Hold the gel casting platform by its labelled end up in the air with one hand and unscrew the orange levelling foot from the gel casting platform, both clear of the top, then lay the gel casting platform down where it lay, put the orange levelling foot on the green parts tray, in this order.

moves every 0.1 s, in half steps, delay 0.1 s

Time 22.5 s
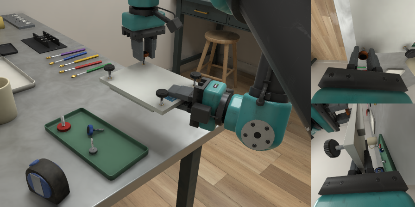C532 R512575380412500547500600500010 L495569416501600500437501422024

L500498500498394500500
L500498500498396500500
L498498500498398501500
L498498500498396501500
L500498500498396500500
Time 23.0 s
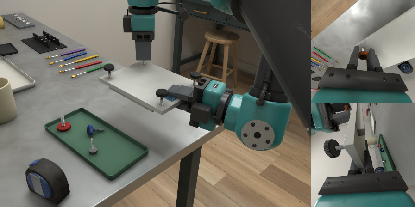C532 R511575380412499547500600501010 L495568416501600500531500405024

L500498500498396500500
L500498500498396500500
L500498500498396500500
L500498500498396500500
L500498500498424500500
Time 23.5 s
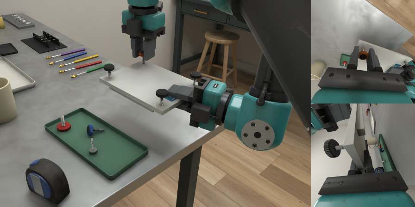C532 R511575380412499547500600501010 L495568416501600500594499465024

L500498500500466500500
hold
hold
L500500500500500500510
L500500500500500500509
